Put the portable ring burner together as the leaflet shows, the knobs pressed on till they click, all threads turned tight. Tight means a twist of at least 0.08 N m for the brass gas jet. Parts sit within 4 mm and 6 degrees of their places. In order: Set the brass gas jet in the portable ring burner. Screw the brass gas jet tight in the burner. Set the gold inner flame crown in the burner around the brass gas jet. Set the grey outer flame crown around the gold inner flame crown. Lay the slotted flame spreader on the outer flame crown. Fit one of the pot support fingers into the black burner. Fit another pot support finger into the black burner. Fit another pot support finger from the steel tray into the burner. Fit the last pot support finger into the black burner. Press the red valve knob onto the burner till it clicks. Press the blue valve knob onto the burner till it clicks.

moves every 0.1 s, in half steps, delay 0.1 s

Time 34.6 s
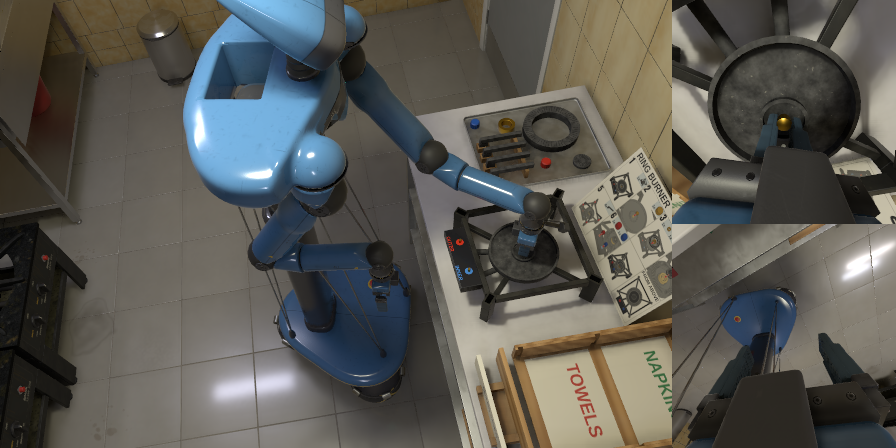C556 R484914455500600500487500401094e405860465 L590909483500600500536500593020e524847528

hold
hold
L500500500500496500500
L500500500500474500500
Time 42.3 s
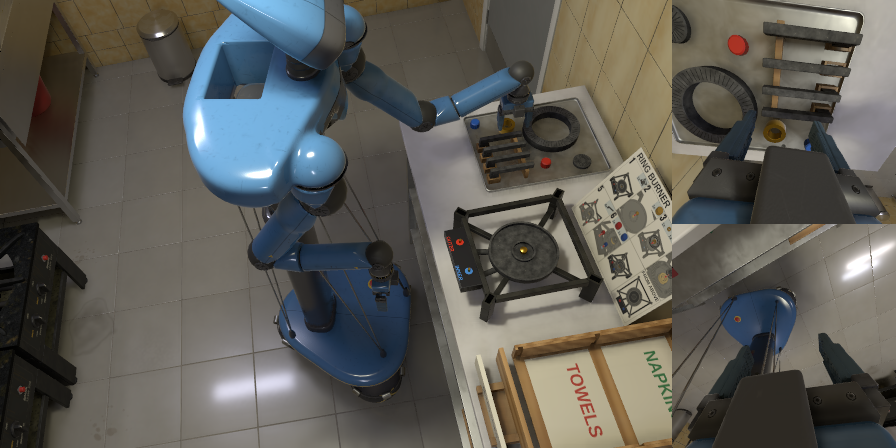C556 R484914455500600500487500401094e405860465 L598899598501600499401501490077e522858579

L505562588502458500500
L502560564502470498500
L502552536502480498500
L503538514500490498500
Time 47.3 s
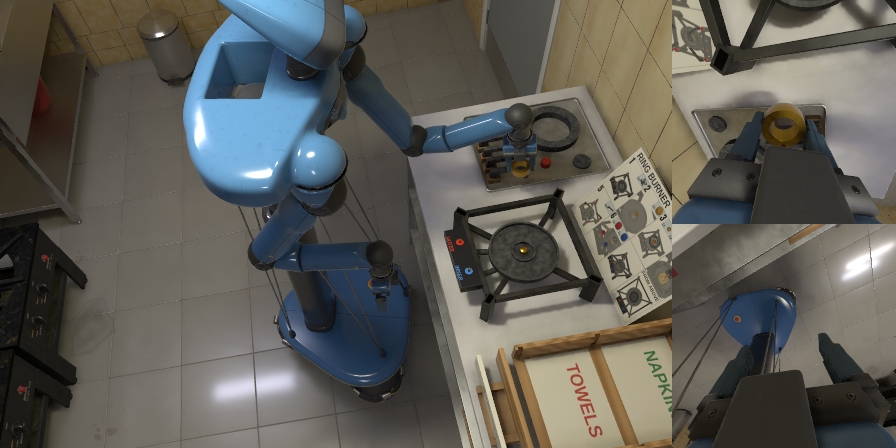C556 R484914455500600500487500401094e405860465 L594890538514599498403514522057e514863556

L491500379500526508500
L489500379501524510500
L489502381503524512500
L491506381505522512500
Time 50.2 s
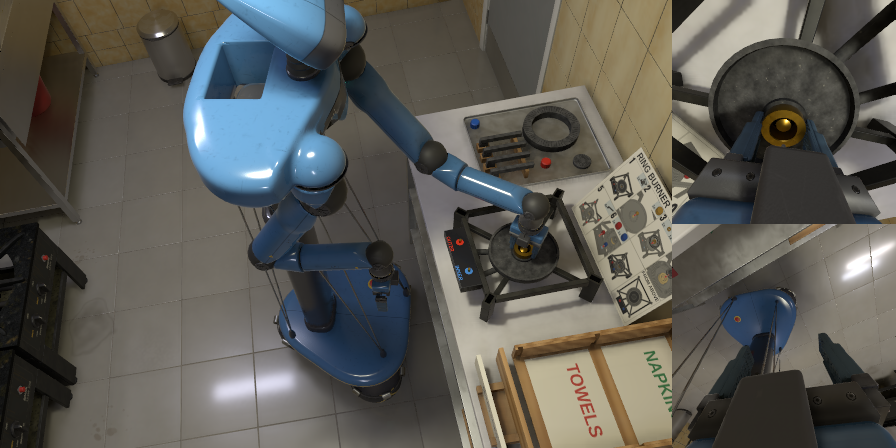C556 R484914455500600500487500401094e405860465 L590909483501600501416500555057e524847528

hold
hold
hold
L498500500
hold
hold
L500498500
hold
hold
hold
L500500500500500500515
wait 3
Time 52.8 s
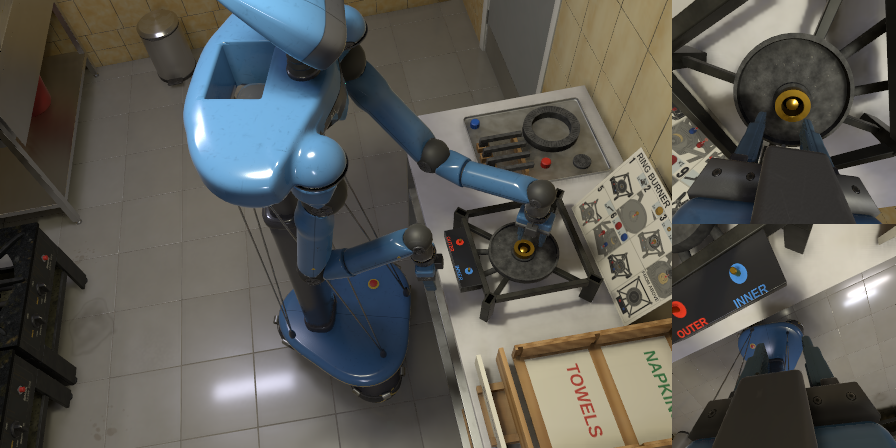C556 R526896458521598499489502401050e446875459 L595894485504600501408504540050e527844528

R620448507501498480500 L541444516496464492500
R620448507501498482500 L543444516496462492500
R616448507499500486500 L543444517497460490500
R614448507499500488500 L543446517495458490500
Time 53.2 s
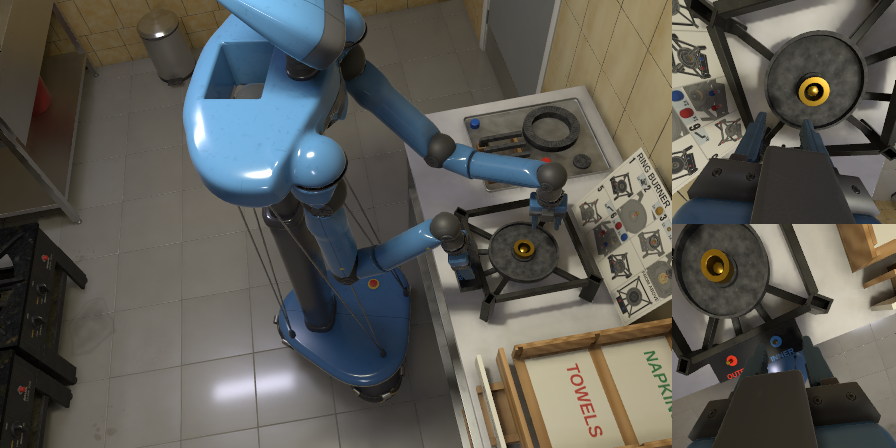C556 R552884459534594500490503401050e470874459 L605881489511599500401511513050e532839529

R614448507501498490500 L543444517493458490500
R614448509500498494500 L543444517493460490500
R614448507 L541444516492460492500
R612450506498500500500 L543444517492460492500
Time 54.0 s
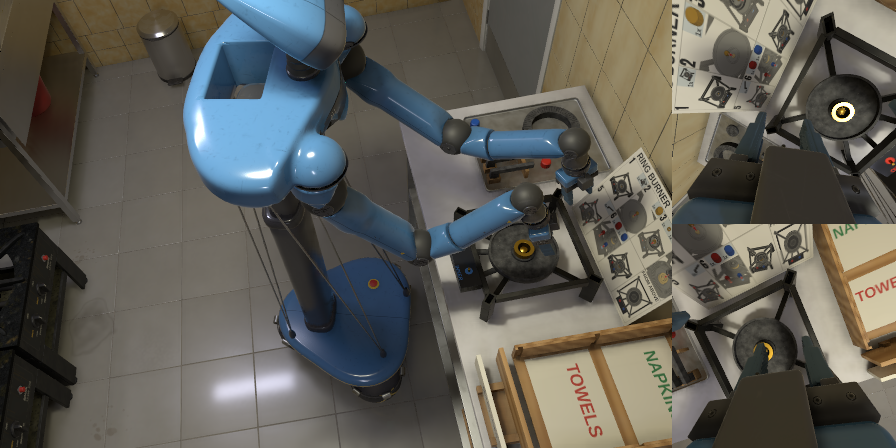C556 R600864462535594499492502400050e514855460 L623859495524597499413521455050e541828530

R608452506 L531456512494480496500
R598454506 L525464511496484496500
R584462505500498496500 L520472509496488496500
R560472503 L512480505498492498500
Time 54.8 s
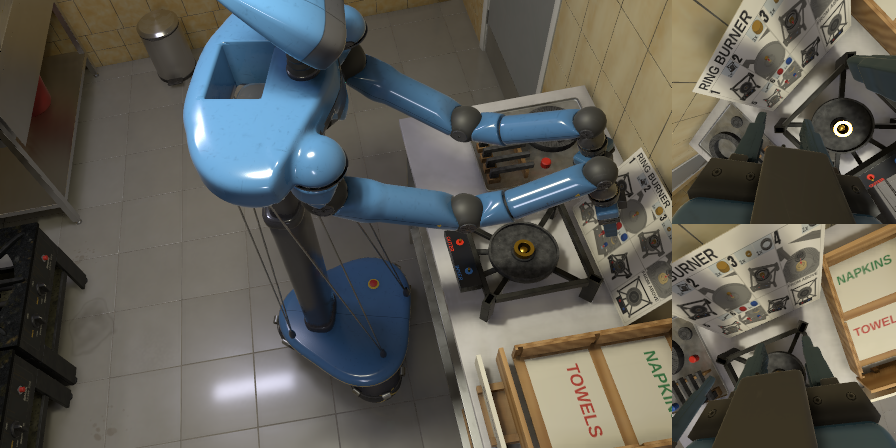C556 R632849464532595499493501400050e539822462 L632846499529596498425521437050e547818531

L500498500
B500502501
B498510505
B495522511
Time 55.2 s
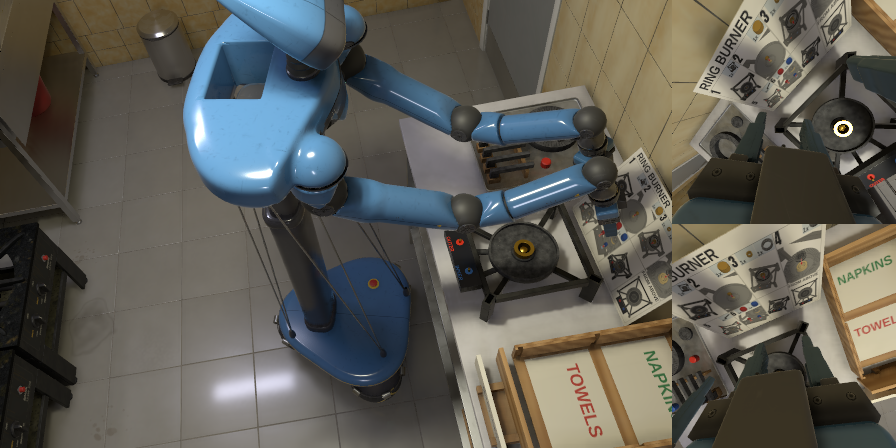C556 R633849465532595499493501400050e539822464 L632846501529596499426522437050e546817533

B493534516
B491543521
B490548524
B490548524
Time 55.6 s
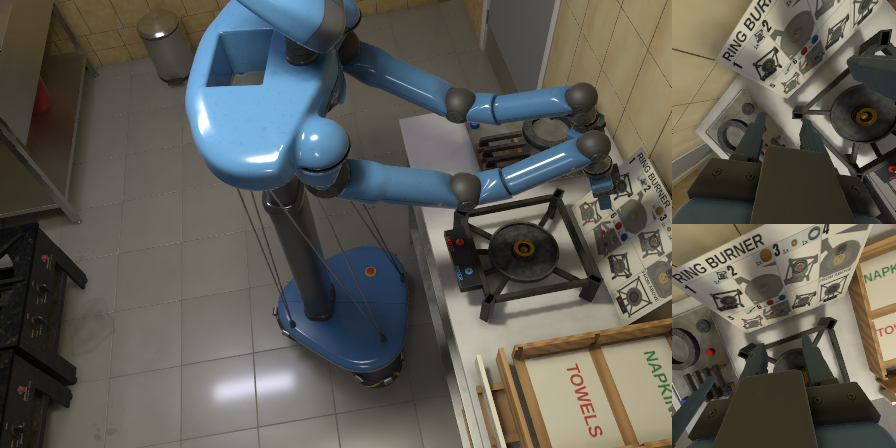C556 R634849496532595501499501400050e540822488 L631846531529596501430521432050e543817557

B490544522
B492537518
B494526514
B497514508
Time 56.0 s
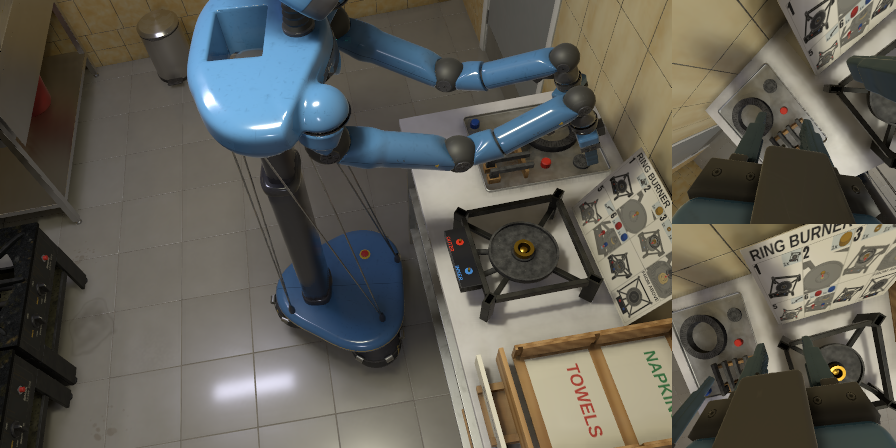C556 R632849525532595502505500400050e540822511 L628846560529596501434521428050e539817580

B499506504
B500511505
B499524511
B497538518
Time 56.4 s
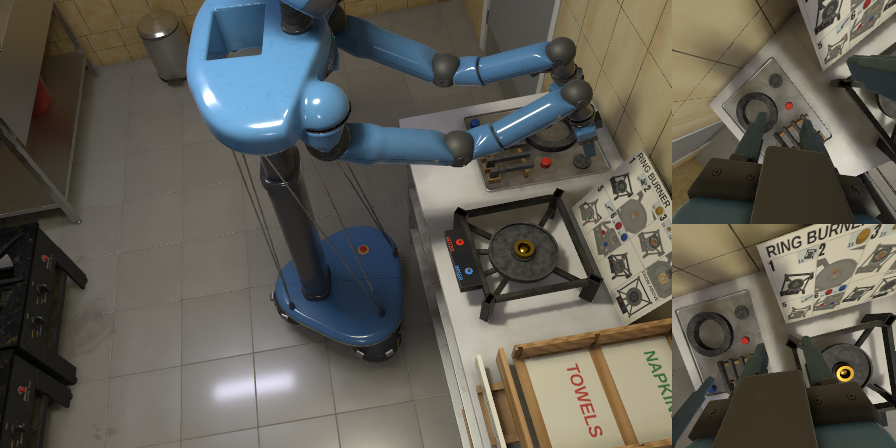C556 R633849531532595504507502400050e540822518 L627846566529596504435522427050e538817588

B496547522
B495552525
B495551524
B496545521
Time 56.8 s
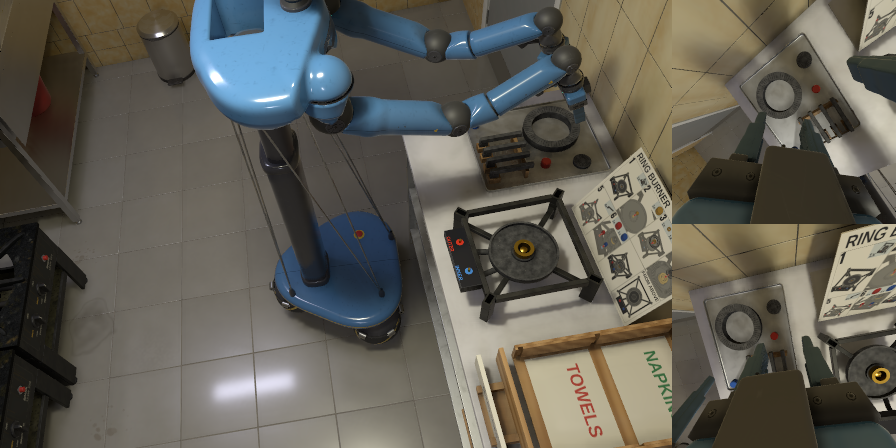C556 R631849566532595505514501401050e540822540 L624846601528596504440521423050e534817609

B497535517
B498523512
B499510505
L501500490
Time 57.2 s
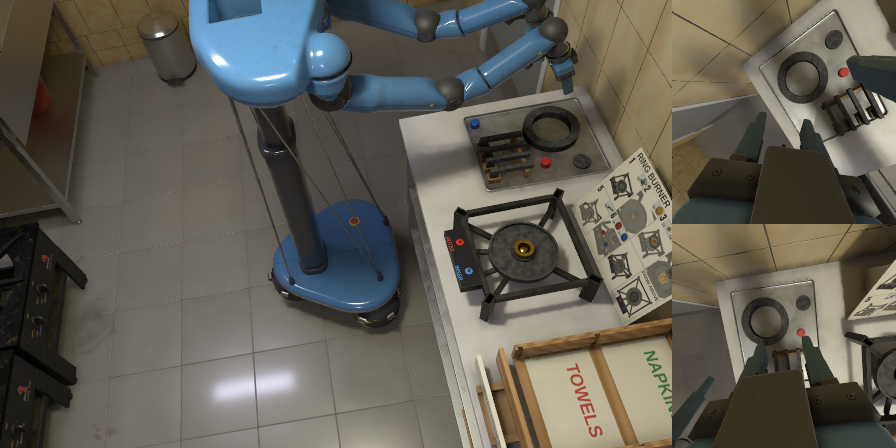C556 R629849589531595506518500402050e539822563 L620846623528596505443521420050e529818632

hold
hold
hold
hold
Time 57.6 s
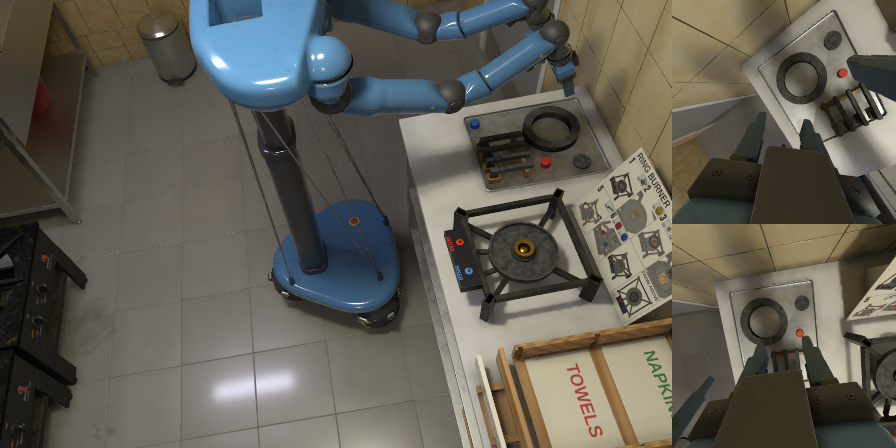C556 R629849587531595507518501402050e539822562 L620846621528596506443522420050e529818631

B500500500
R499502502 L499502502
R499510496e500512500 L499510496e500512500
R500522494e500524500 L500522494e500524500
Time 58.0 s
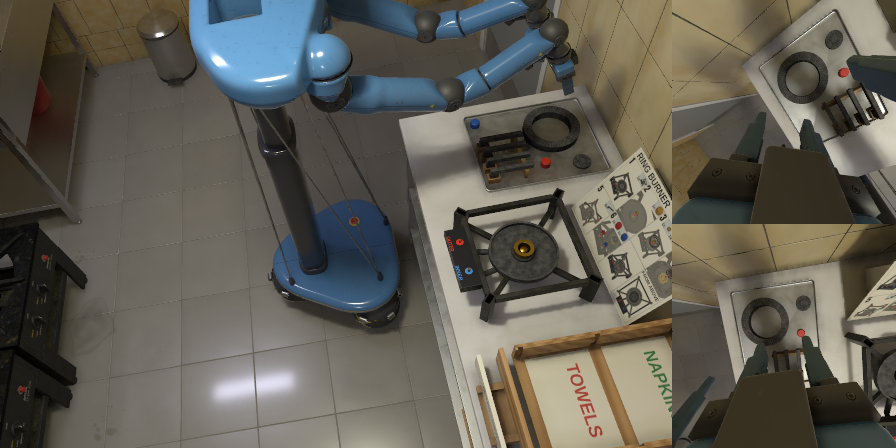C556 R629849588531595507518501402050e539822562 L620847622528596506443521420050e529818631

R501530498e500532500 L501530498e500532500
R501536503e500536500 L499536502e500538500
R499544504e498542499 L499544504e500544500
R497552501e498546499 L499552502e497546501
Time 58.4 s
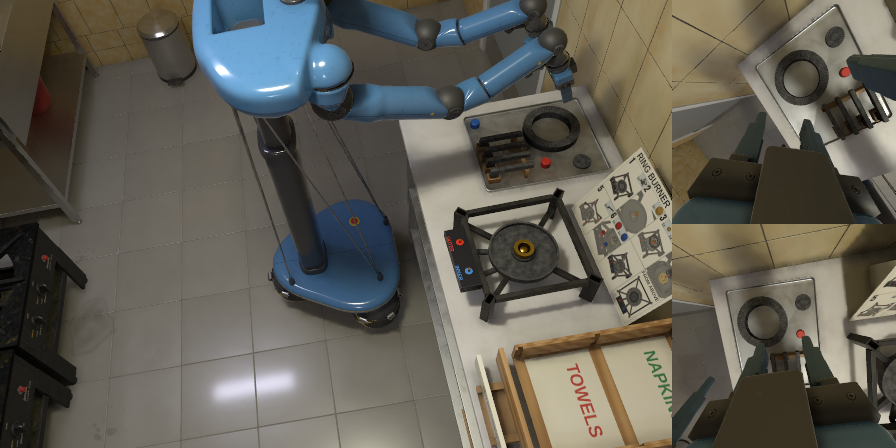C556 R629857587531595507518501402050e539828562 L620855621528596506443521420050e529824631

R498546499e498544499 L500546500e498542499
R499540497e500540500 L499538497e500540500
R501538498e500540500 L499536497e500540500
R500540500e500540500 L498540499e500542500
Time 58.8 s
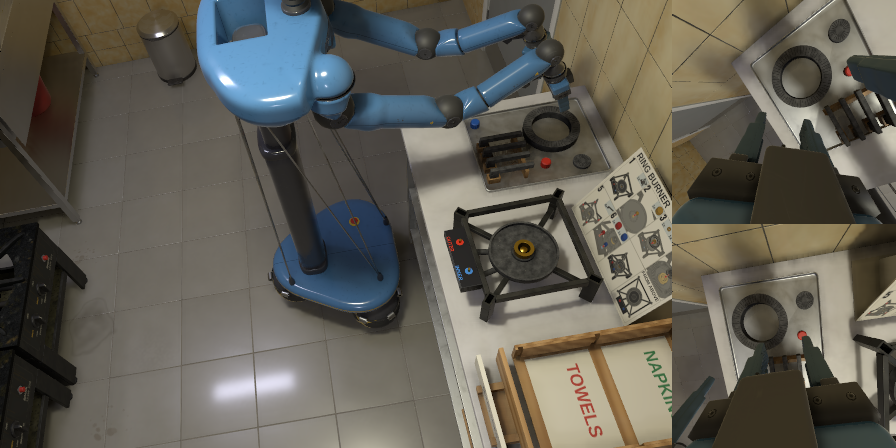C556 R629868587531595507518501402050e539840562 L620866621528596506443521420050e529836631

R499540502e500540500 L499540502e500540500
R497538501e500540500 L499538502e500538500
R498536499e500538500 L500536500e500538500
R500538500e500540500 L498538499e500540500
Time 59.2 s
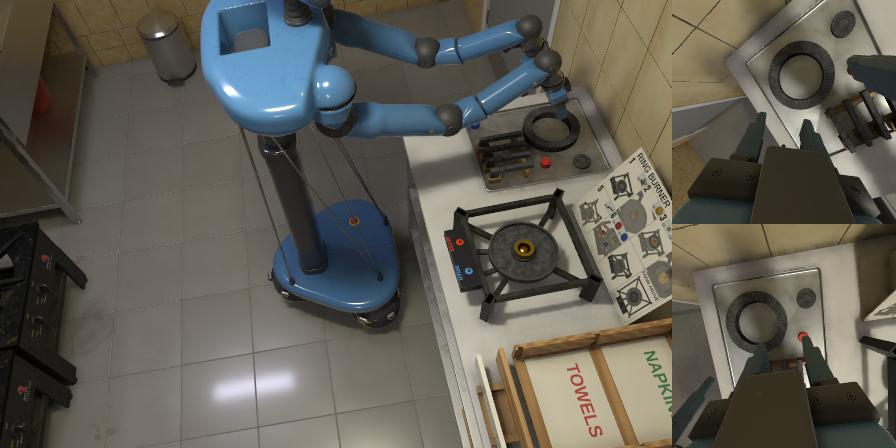C556 R629877587531595507518501402050e539849562 L620875622528596506443521420050e529845631

R500538500e500540500 L498538499e500540500
R498538499e500540500 L500538500e500538500
R498538499e500540500 L500538500e500538500
R500538500e500538500 L500538500e500538500
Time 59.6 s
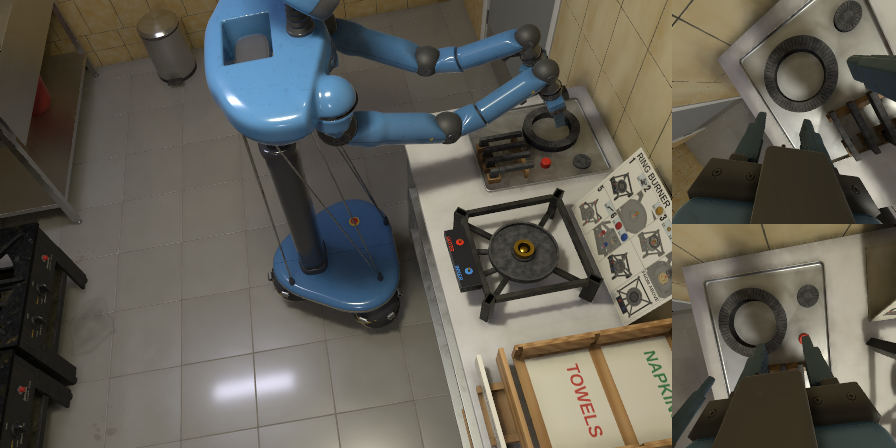C556 R629886587531595507518501402050e539858562 L620883621528596506443521420050e529854631

R500538500e500538500 L500540500e500540500
R500536500e500538500 L500536500e500538500
R498538499e500540500 L498536499e500540500
R498540499e500540500 L498538499e500540500
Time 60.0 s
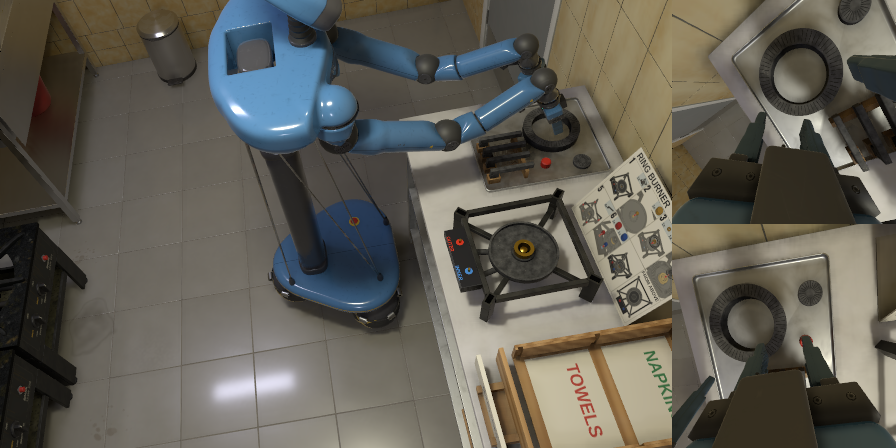C556 R629893587531595507518501402050e539864562 L620891622528596506443521420050e529860631

R500538500e500540500 L498540499e500540500
R500536500e502538501 L500538500e500540500
R500538500e500540500 L500538500e500540500
R500542500e500542500 L500540500e500540500
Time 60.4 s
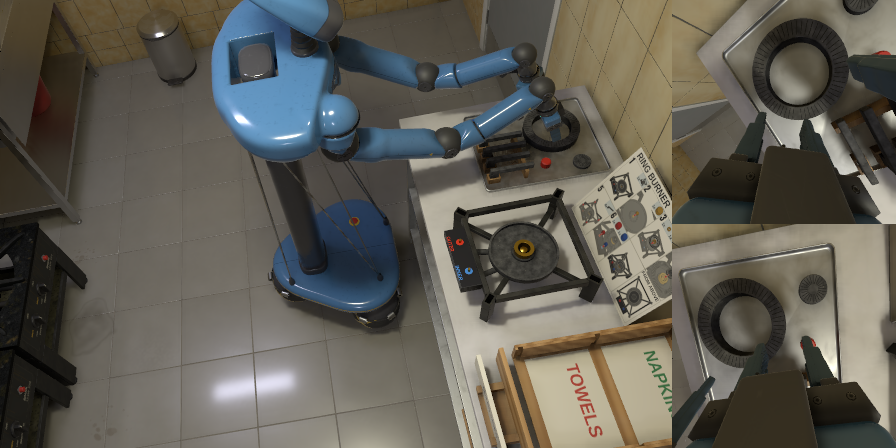C556 R629902587531595507518501402050e539873562 L620900621528596506443521420050e529869631

R498538499e500540500 L500538500e500540500
R498532499e502536501 L500532500e502536501
R500522500e502530501 L498522499e502530501
R500512500e502518501 L498512499e502518501
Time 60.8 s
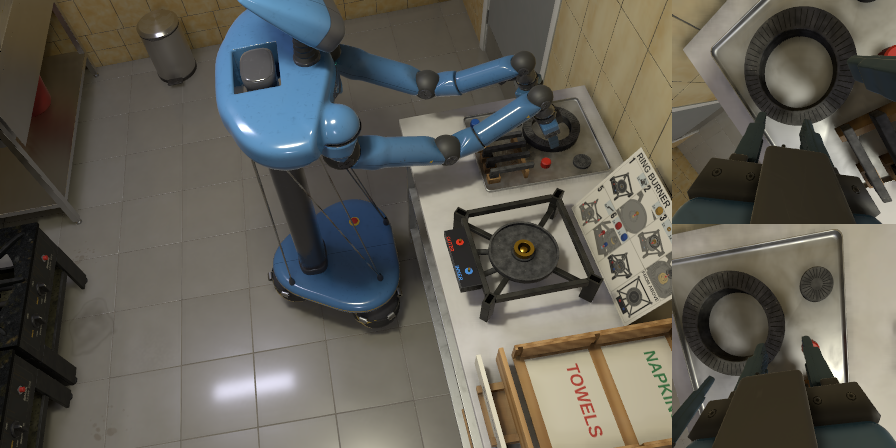C556 R629911587531595507518501402050e539883562 L620908621528596506443521420050e529879631

hold
hold
hold
hold
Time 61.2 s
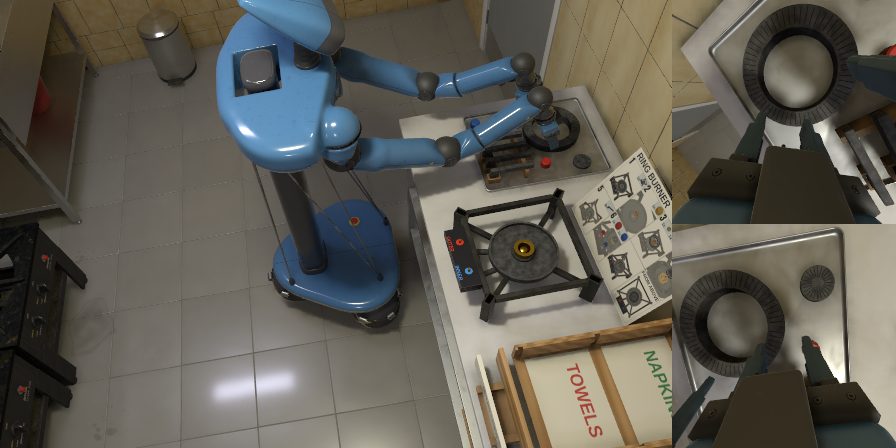C556 R629911587531595507518501402050e539884562 L620908621528596506443521420050e529880631

hold
R509502505501500498500 L511504510496484494500
R518500510500498494500 L523506520491464489500
R527500513502498488500 L530508524484446484500
R537504516503498484500 L535510528478432478500
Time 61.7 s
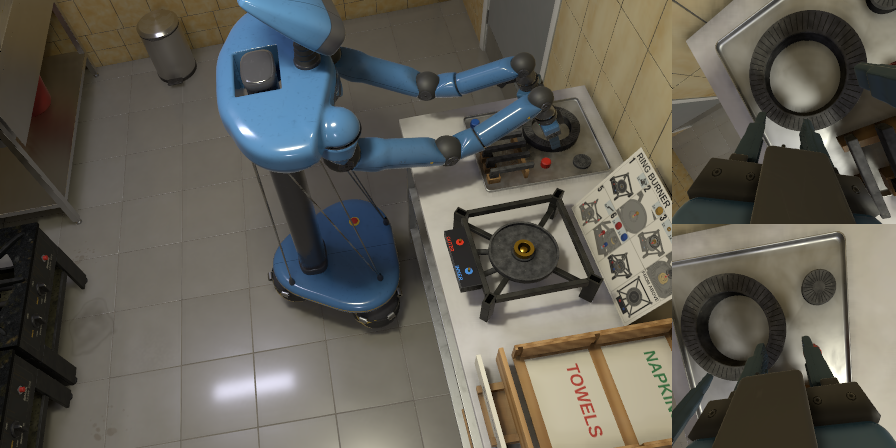C556 R632911589534594507519501402050e540883563 L623910624532594507460520410050e530880632

R537508516503498484500 L535512528474430477500
R531508514503498484500 L532514525476436477500
R522510509501498490500 L527516521480452483500
R513514504500498494500 L518520514487470489500
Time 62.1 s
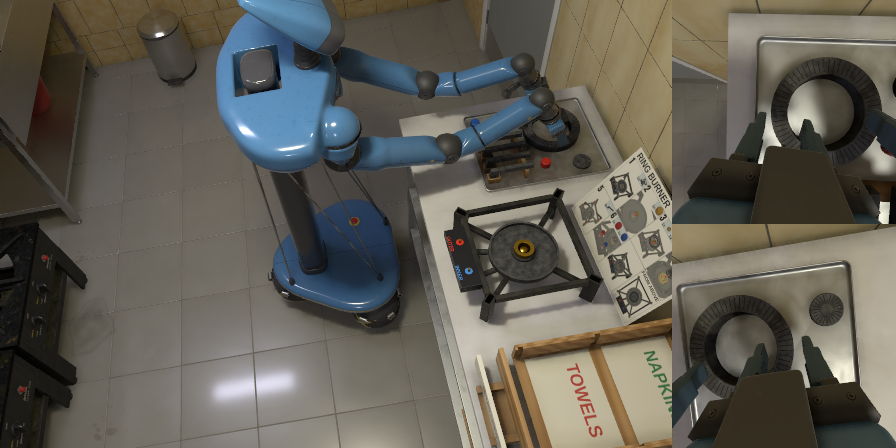C556 R640913592544589510520500402050e540882563 L631913630543590509510505401050e529882635

R506512502 L510516507494484494500
R500514500 L501514503
R500508500 L498508499
R498504499 L498504499
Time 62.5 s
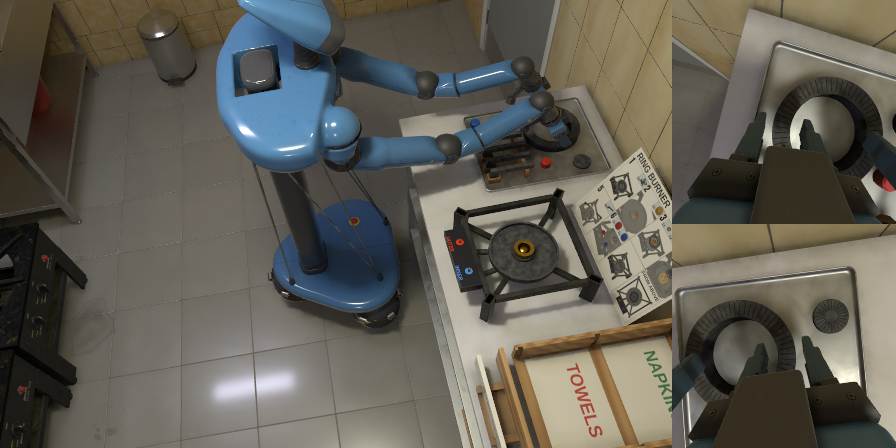C556 R641916592546588510521500402050e540883563 L633916631546588509521500402050e529883635

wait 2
R500500500
hold
R500500500 L500502500
R498510499 L498510499
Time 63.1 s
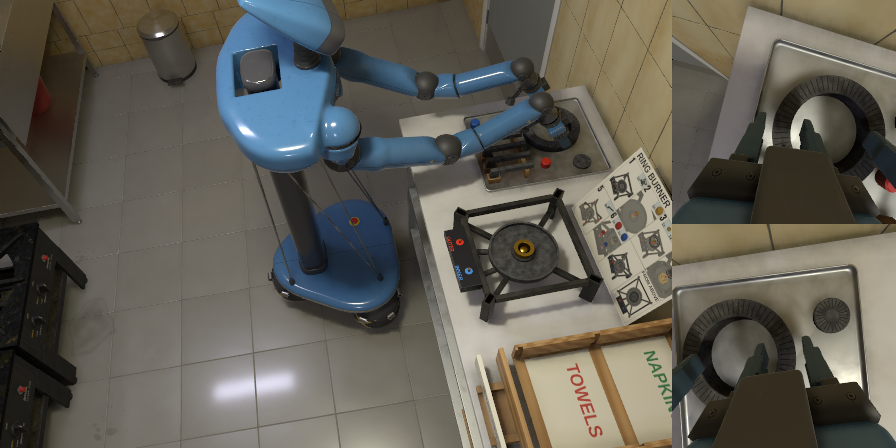C556 R641916592546588510521500402050e539883563 L633917631546588509520500402050e529883635

R497520497500502500500 L496518499
R499526497 L497524497
R500524500 L499526497
R500520500 L500522500
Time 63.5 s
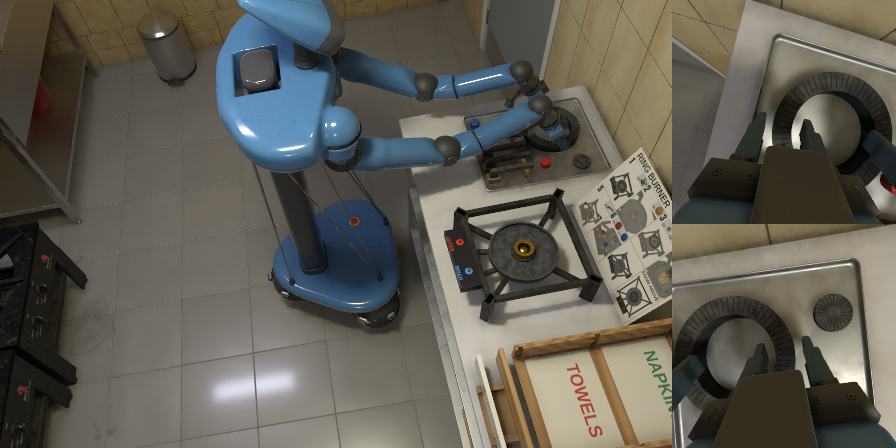C556 R641920592546588509520500402050e539885563 L632920631546588509520500402050e528885635

R500514500 L499512502
R498508499 L499504502
L498502499
hold
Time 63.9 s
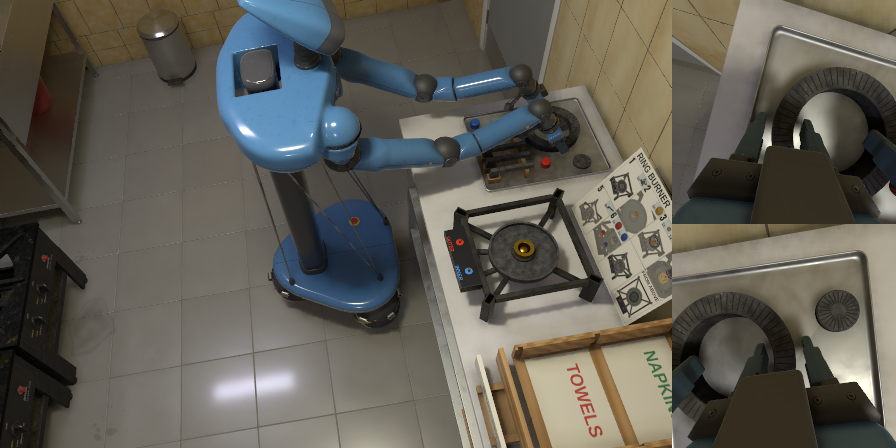C556 R641924592546588509520500402050e538886563 L632924631546588509520500402050e527886635

R500498500500500500460 L500498500500500500460
R500498500500500500460 L500498500500500500460
R500498500500500500460 L500498500500500500460
hold
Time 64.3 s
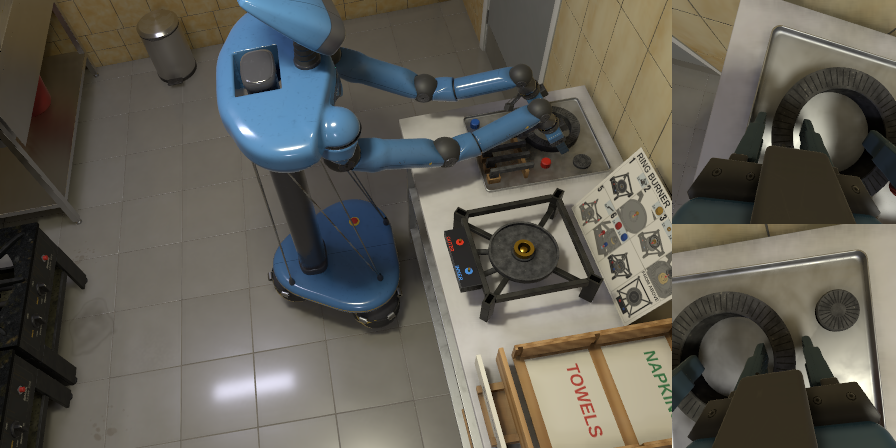C556 R641924592546588509520500402050e538886563 L632924631546588509520500402047e527886635

L500498500500500500460
R498500499500500500464 L498500499
hold
hold
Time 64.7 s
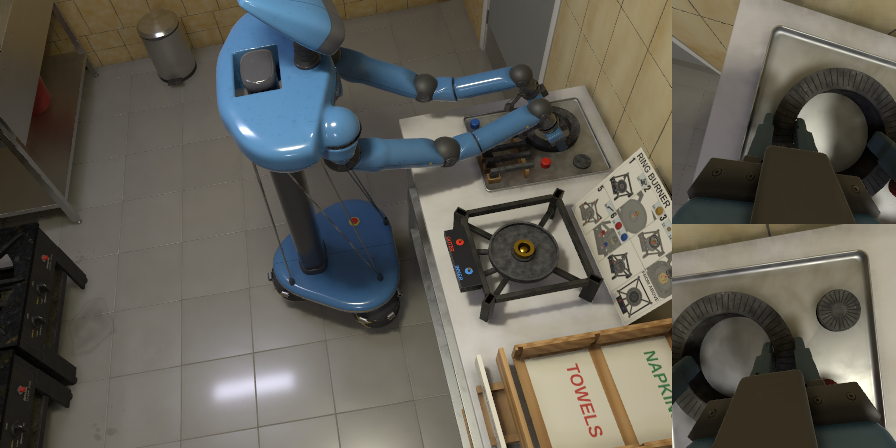C556 R641924592546588509520500402030e538886563 L632923631546588509521500402030e527886635

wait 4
R501486498 L498488499
R499472497 L498472499
R497448497500504500500 L500450500500504500500
R490430497501506498500 L497430501501508498500
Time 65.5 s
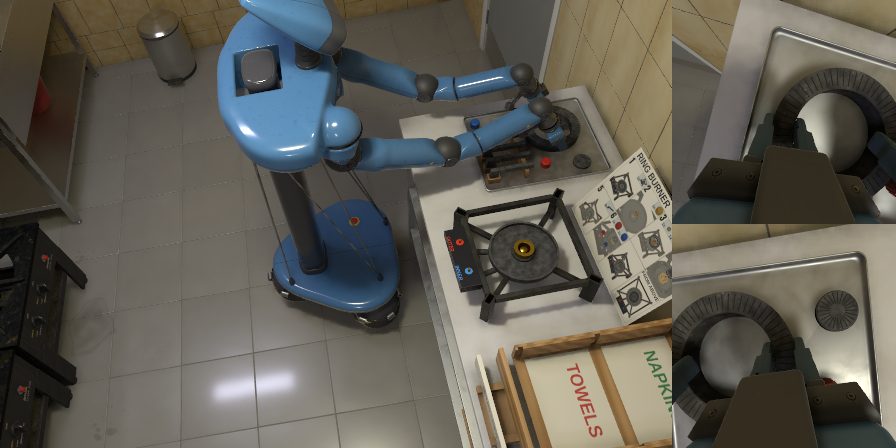C556 R641920592545589509519500402030e539884563 L633920631545589509520500402030e528884635

R484414497501508498500 L494414500501510496500
R483410494501510498500 L496410501501510498500
R489426496501508498500 L498426499501510498500
R494450498501504498500 L497452501
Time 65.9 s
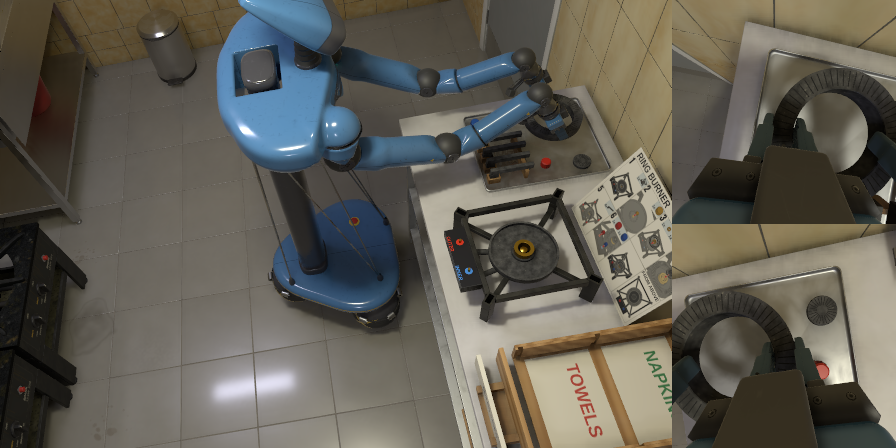C556 R638905591545589506513500401030e540881565 L632904631545589506514500401030e531879636

R497470497 L497472501
hold
hold
hold
R498486499 L496486501
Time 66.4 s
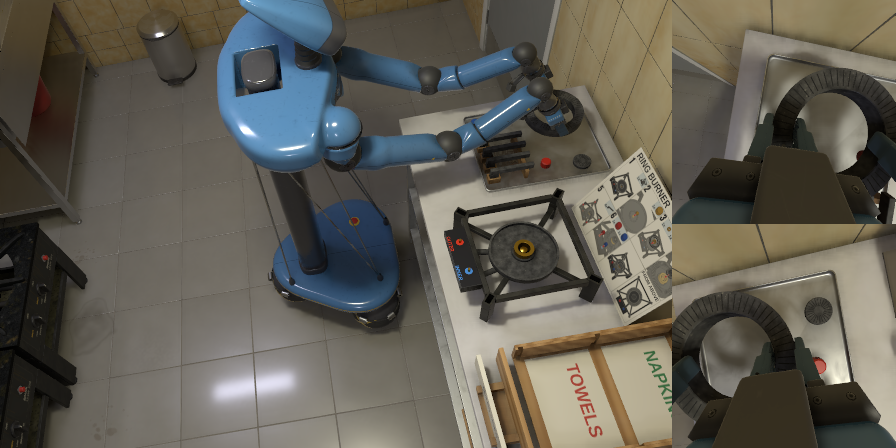C556 R638902591545589506512500401030e540880565 L633902631545589506513500401030e531878636

R498478499e502486501 L497478501e499490502
R499464497e500472500 L497466501e499476502
R497450497e500460500 L496452501e499464502
R496442499e502454501 L494442500e499458502
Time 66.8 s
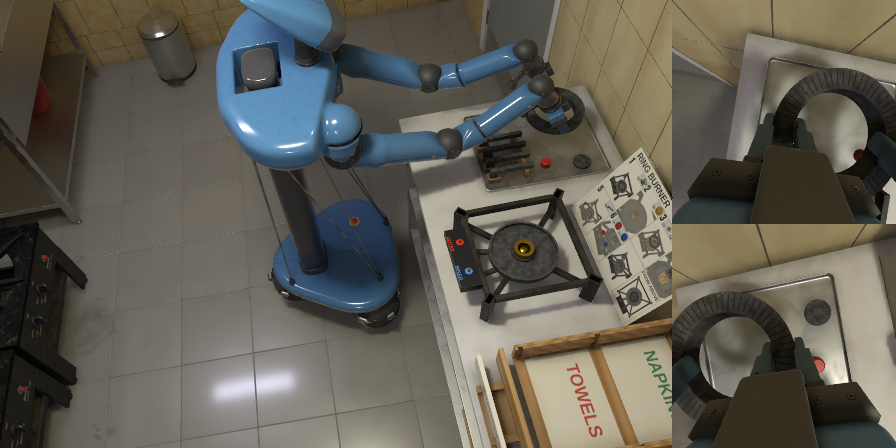C556 R638898591545589506512500401030e540875565 L633897631545589506513500401030e531872636

R496434499e504450501 L496434501e502454501
R497442497e502454501 L496444501e501458503
R499446497e500456500 L497448501e499460502
R499450497e502456501 L497450501e499462502
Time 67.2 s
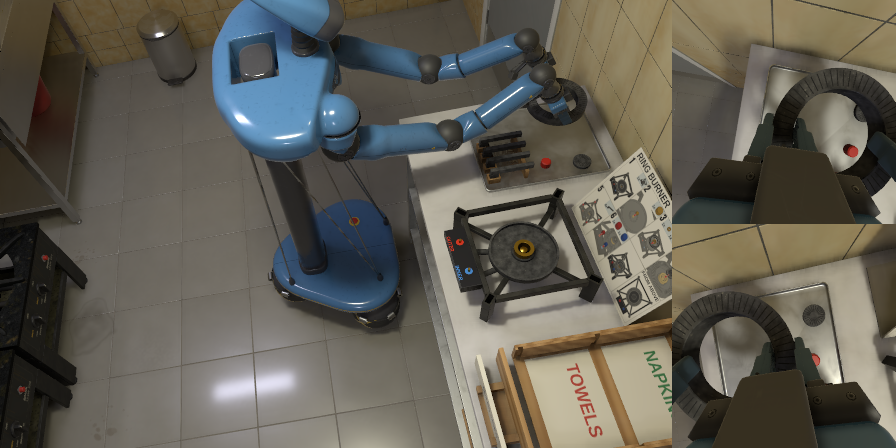C556 R638887591545589506512500401030e540865565 L633886631545589506513500401030e531863636

R498450499e500458500 L496452501e499462502
R496448499e500456500 L496450501e499462502
R497446497e502456501 L496448501e499460502
R496448499e500458500 L496448501e499462502
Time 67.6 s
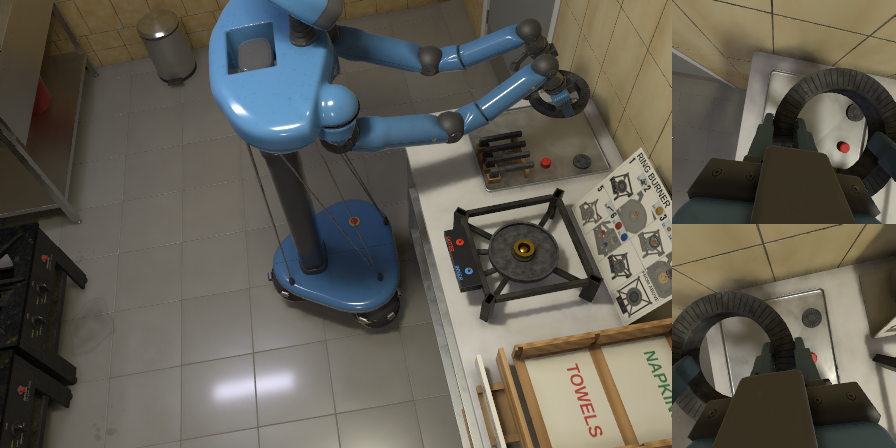C556 R638878591545589506512500401030e541856565 L633877631545589506513500401030e531853636

R496450499e500460500 L496452501e499464502
R497450497e500460500 L496452501e499464502
R497450497e500458500 L496452501e499464502
R496450499e500458500 L496452501e499462502
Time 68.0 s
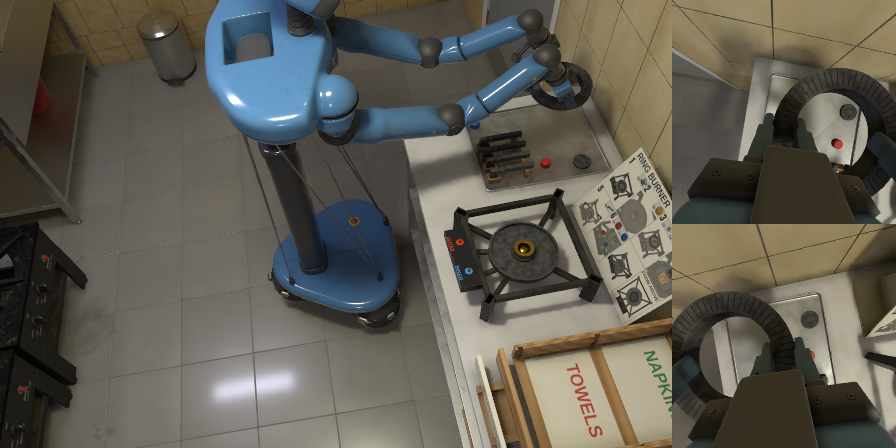C556 R638869591545589506512500401030e540848565 L633869631545589506513500401030e531845636

R496452499e500458500 L496454501e499464502
R496460499e498464499 L496462501e497468501
R496472499e498476499 L496474501e497480501
hold
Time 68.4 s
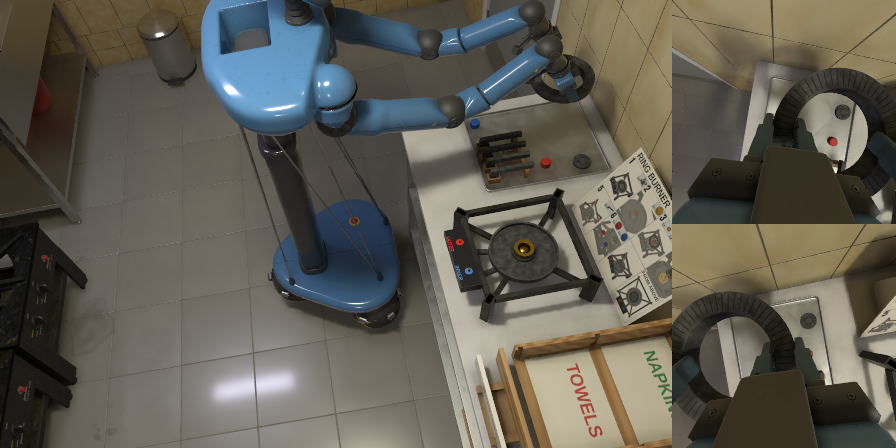C556 R638863591546589506512500401030e540840565 L633862631545589506513500401030e531838636

hold
hold
hold
hold
